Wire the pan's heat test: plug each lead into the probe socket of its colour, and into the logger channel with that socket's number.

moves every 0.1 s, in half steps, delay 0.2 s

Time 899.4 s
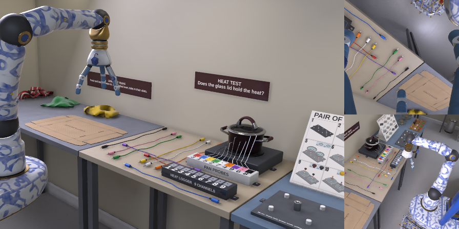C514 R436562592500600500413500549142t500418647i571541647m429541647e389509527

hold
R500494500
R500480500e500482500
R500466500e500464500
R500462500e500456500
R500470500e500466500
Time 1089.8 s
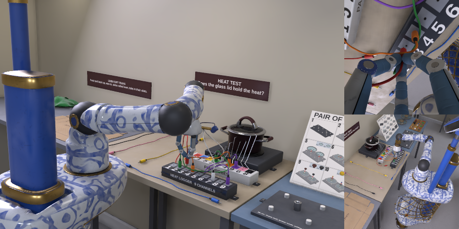C514 R521620586496599510435505424002t500491647i509505647m493504647e506564501

hold
R497504497
R496508493
R496510493
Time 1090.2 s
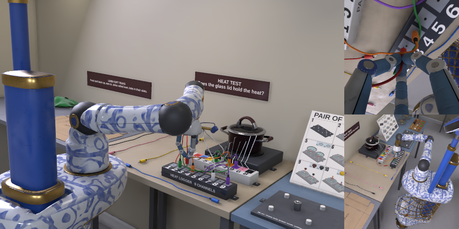C514 R521621586496599510435505424002t500491647i509505647m493504647e506564500

R497510497
R499510499
R500508500
R500506500
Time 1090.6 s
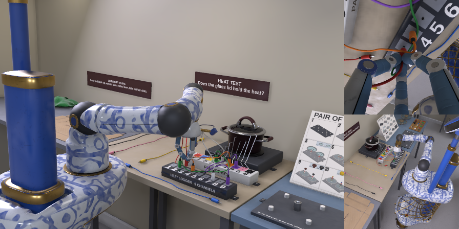C514 R520623585496599510435505424002t500491647i509505647m493504647e505565499

Rt500501499i499500500m500500499
Rt500502499i499501500m501501499
Rt500502498i498501499m501501498
Rt500503498i497500499m503501498
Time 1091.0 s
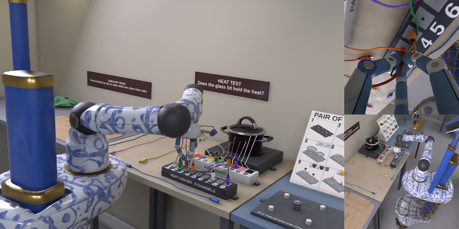C514 R520623585496599510435505424003t500491647i509505647m492504647e505565499

R500502500499500499500t500503498i496499498m504500498
R501504501490500495500i496497498m505499499
R503508503485500493500
R503516503486500494500
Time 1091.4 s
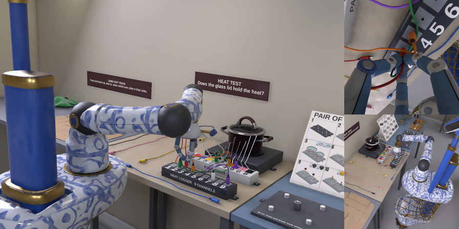C514 R520623585497600508435504424003t500492646i509507647m492505646e505565499

R501524501e510508513
R500528500t500499502i499498500m501499500
R500528500i498496499m501498500
R503518500t500499502i498495499m502498500
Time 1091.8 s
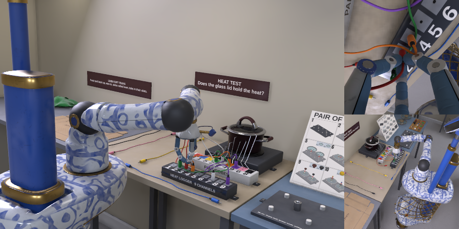C514 R520626585500600501435501424002t500492646i509506647m493504646e508562504

R503510500t500500501i498495499m503499500
R503502500t500501500i498494499m504500500
R503496500t500502500m505500500
R503496500
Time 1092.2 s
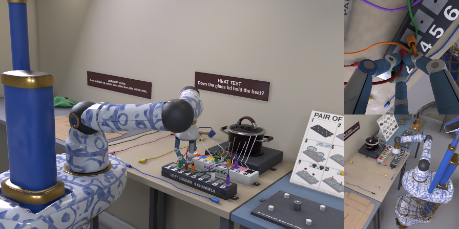C514 R520626585500600501435501424003t500491648i509505647m492504647e508563504

Rt500503497i500500499m502500498
Rt500504495i499500497m503501496
Rt500505493m501502497
Rt500505493i499499496m503501495
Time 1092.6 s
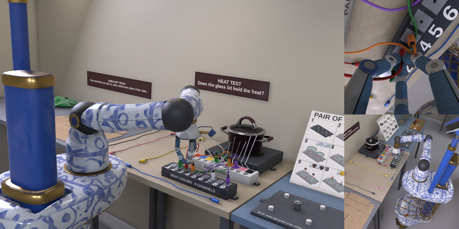C514 R520626585500600501435500424004t500491647i509506647m491505648e508562504

Rt500505496i499497498m505499496
Rt500504500i499495500m507497497
hold
hold
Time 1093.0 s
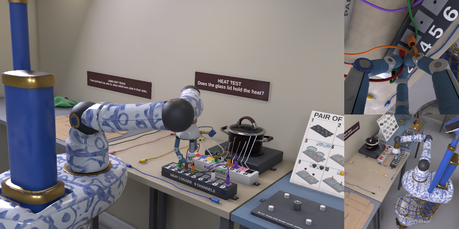C514 R520626585500600501435501424003t500493643i508507645m492507645e508562504

hold
Rt500499502i500499500m501497500
Rt500492501i504501500m495501500
Rt500491501i505501500m494501500
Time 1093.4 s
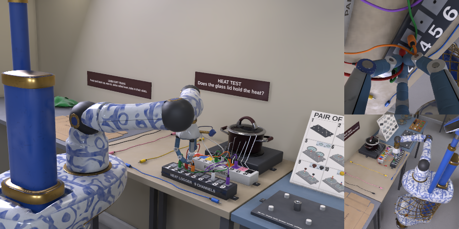C514 R520626585500600501435501424003t500493645i508506646m492506646e508562504

R500500500t500492501i506502501
R500490500t500498500i506501501m495501500
R500478500t500501500m496500501
R501460501500504500500i505500501e497484503
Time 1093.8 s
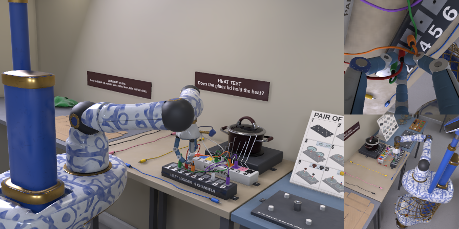C514 R520625585500600501435501424013t500484647i511507646m488507646e508562504

R500440506499508501500e498474510
R495422513500516503500i501500500m499500500e497462514
R494408520500526503500i498500500m502500500e495448521
R492398524501534504500i497500500e492440529
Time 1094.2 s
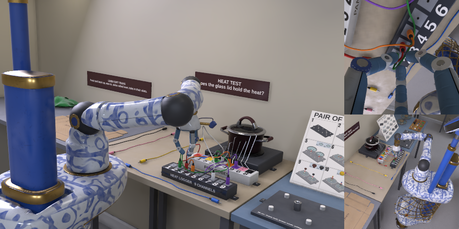C514 R520613587499600501431500428016t500485646i515507647m485507647e507556506

R489396532500540506500m503500500e491434537
R485408545500542506500e494440547
R481434556500542506500
R478476564501542507500
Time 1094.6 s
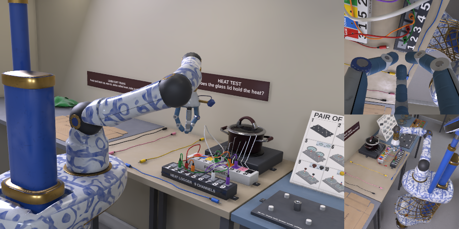C514 R518594592497600502416498446014t500486647i513508647m487507647e505546510

R477518566500542508500
R480558555498542507500
R483586543500542506500
R488604534500544506500e521530522
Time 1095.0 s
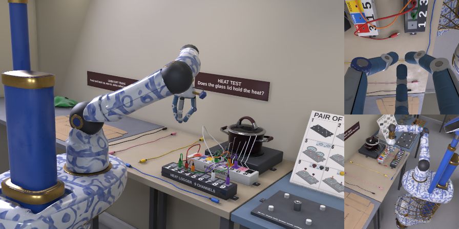C514 R513594607492600502403493478013t500486647i512507647m488507647e507538524

R489612529498544507500e525540520
R489610527498542507500e523540522
R491602522500540506500e519536520
R493586515500538506500e515530516
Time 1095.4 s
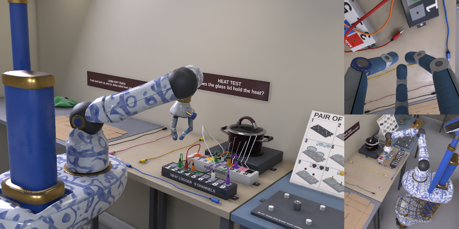C514 R510617614488599504401488510013t500486647i512507647m488507647e512546530

R495566510498534504500e511524512
R498542504498524504500
R499522501500514503500
R500508500500506500500
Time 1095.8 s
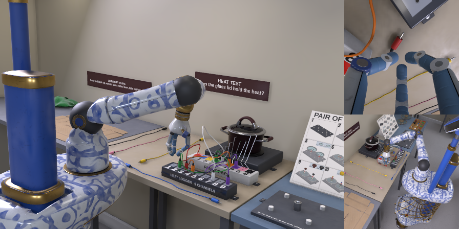C514 R509631616486599506407485532013t500486647i512507647m488507647e514550533

hold
hold
Rt500496500i504502500m495502500
Rt500484500i512506499m488506499
Ri512507499m488506499
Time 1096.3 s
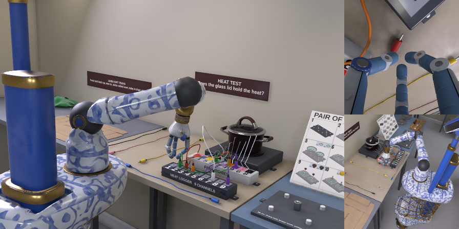C514 R509633616485599506408484536013t500485647i512507647m488507647e514551533

Ri513508500m487508500
Ri516509501m485509501
Rm487508501
Rm491505500
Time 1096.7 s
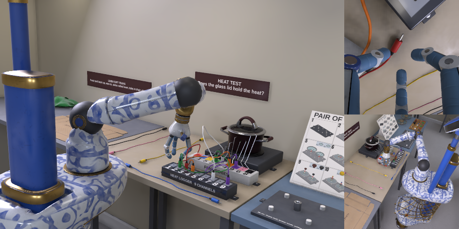C514 R509633616486599506408484536043t500470647i525515646m475514646e514551533

hold
hold
hold
R500516500
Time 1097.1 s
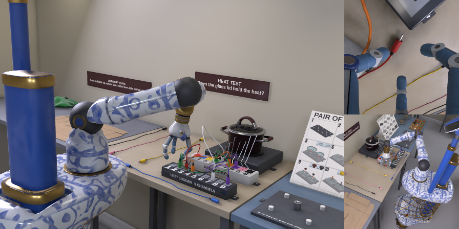C514 R509633616486599506408484536059t500470647i536520647m464521646e514551533

R500534500
R499538499
R497534500
R490522504
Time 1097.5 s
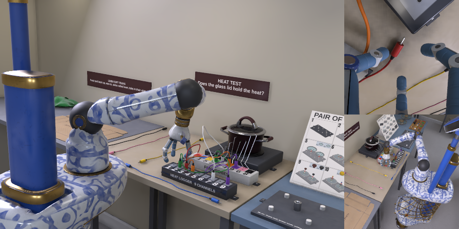C514 R509637616485599506408484536059t500470647i536520647m464521646e515553534

R480512508
R473502512e503504509
R470500512
R476490509t500500501
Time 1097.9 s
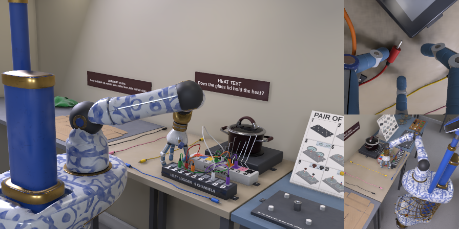C514 R506641618486599506408485536059t500470646i536520647m464521646e516555536

R483478505
R493466501
R500462500
R503476500
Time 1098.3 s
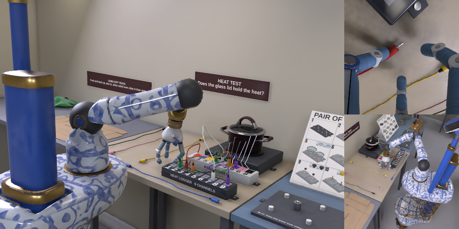C514 R502637619486599506408485536059t500470647i536520647m464521646e515552537

Rt500500499
hold
hold
R500496500499508501500
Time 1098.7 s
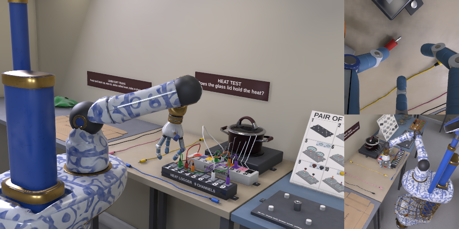C514 R502634619486599506408484536059t500470647i536520647m464521646e515550536

R503494500497518500500
R507494502493538498500e494484506
R508494503492556497500
R511496503492572497500
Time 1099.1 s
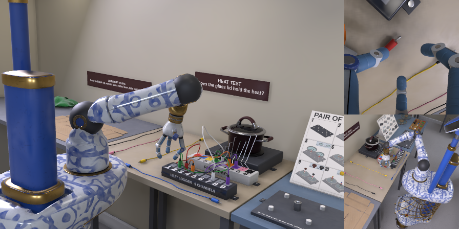C514 R503633619486599506412485545059t500470646i536520647m464521646e514549536

R511496503490580498500e487466515
R513498505490582498500e488470517
R514498503492584497500e485468519
R514498503493584496500e482464519
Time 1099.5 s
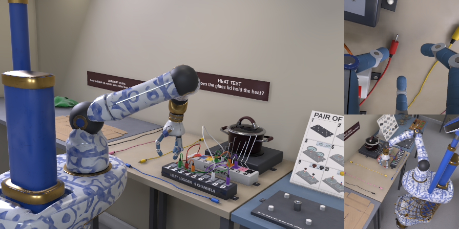C514 R505632620491599505454492588059t500470646i536520647m464521646e511542540

R514496503493584496500e481464521
R513498505494584494500e480466522
R511498503496584496500e480468522
R510500502499580496500e481470521
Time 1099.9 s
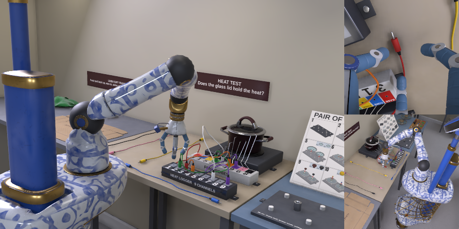C514 R509632621497600504513497599059t500470646i536520647m464521646e507534545

R508502503499572496500e484474521
R504504502499554496500e487482518
R503504500500536497500
R501502499501518499500
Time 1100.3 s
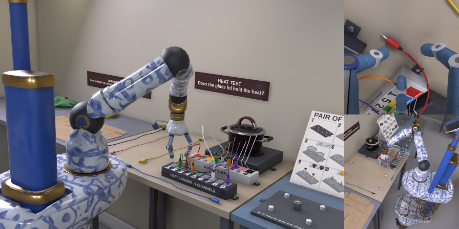C514 R510632621502600503557497582059t500470646i536520647m464521646e504530548

R500502500500506500500
hold
hold
Rt500487500i490495499m508495500
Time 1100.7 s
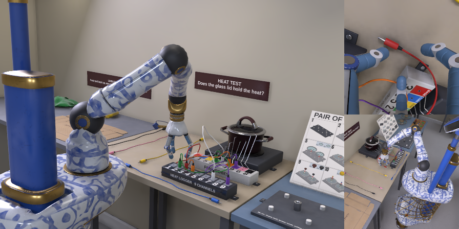C514 R511633621503600503567496574059t500470646i536520647m464521646e503528549

Rt500483501i486492501m513493502
Rt500485500i486492500m513493501
Rt500493500i487493500m514492500
hold
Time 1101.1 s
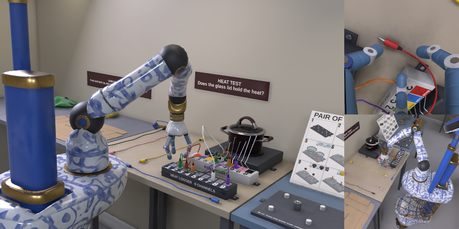C514 R511633621503600503567496574054t500455647i525514647m474515648e503528550

hold
hold
Ri499499500
hold
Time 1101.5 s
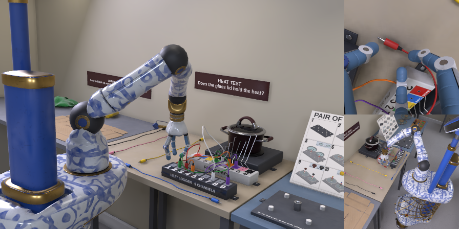C514 R511633621503600503567496575042t500453647i517510647m483510647e503528550

hold
R499512501
R499526501
R497532503
R497532503
R499526501
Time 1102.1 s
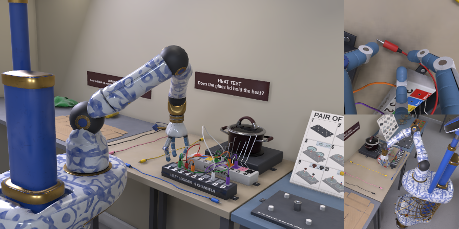C514 R510637621503600502567496575041t500453647i517510647m483510647e504530551

R500516500
hold
R500502500
hold
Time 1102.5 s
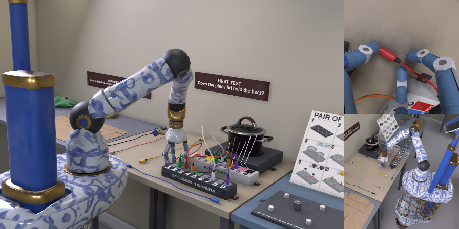C514 R510641622503600503567496574041t500453647i517510647m483510647e505532553

hold
hold
hold
Ri490494500m510494500
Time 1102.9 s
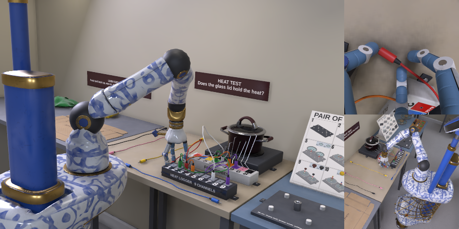C514 R510641622503600502567497575041t500453647i517510647m483510647e505532553

hold
hold
hold
hold
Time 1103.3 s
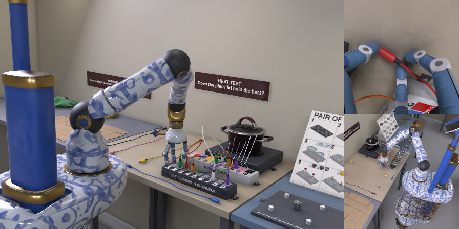C514 R510641622503600502567497575030t500453647i509505647m490505647e505532553

hold
Rt500500501
hold
Rt500501501
Rt500501500
Rt500501499
Rt500501498
R501502499499500501500
R503496500483500514500e517530515
R504492504467500529500
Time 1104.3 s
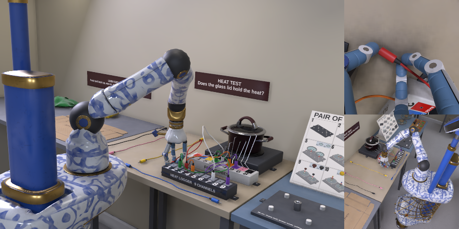C514 R510641622502600502567497575026t500454646i507504647m492504647e506532553

R504490507454500541500t500499501
R503488506446500548500
R501488504448500547500e510596598
R501492504457500538500e501590585
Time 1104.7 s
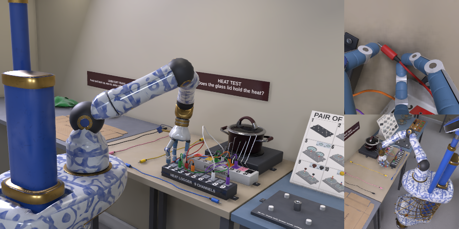C514 R510640622484597482565524572026t500454646i507504647m493504647e510542561

R501498501474498522500m501502499
Rm501504499
R501502499m501507499
Rm500509500
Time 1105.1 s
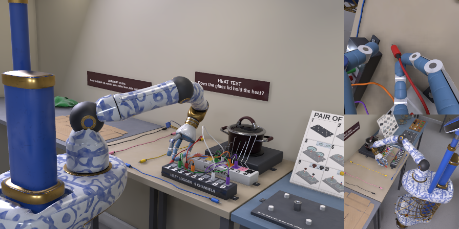C514 R510637622459579454552561559025t500453646i507504647m493501646e510558578

Rm498511502
Rm497512504
Ri499500499m496513505
Rm496512505
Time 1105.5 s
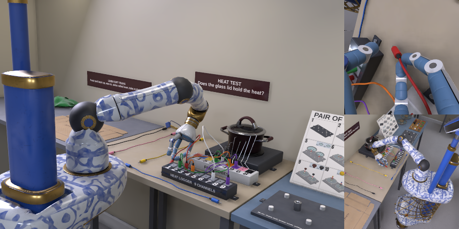C514 R509637621460579454553561559025t500453646i508504647m494503645e510558578

Rm496511504
Rm498509503
Rm499505501
Rt500517500m495503499
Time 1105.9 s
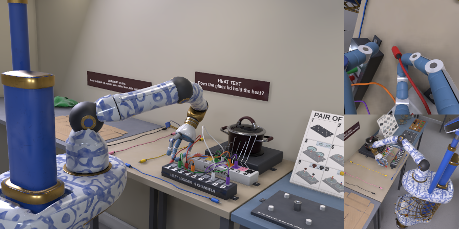C514 R509637621460579454553561559028t500453646i507504647m492507649e510558578

Rt500516504m495500498
Rt500517504m499495497
Rt500518501m499494498
R504502496499502501500t500522497m498494500
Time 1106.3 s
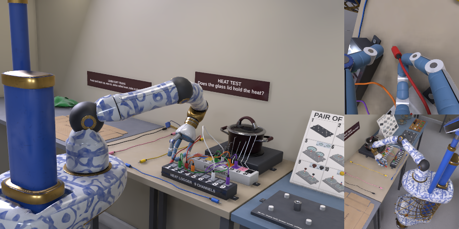C514 R509637622460579454552561560018t500467649i508504647m494505646e510558578

Rm497496502
Rm496501504
Rm498506504
Rm499510503
